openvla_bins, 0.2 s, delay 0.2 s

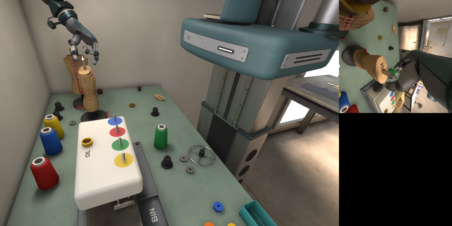R -315 -200 644, 7 99 -14, 79 3 61, 30, tips 16 16 124, 15 78 126, 6 44 74. Base. Camera 478, 7 -84 -54

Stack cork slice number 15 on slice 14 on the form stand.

141 125 116 122 81 131 84 128 128 128 128 128 128 128 128 128 128 128 128
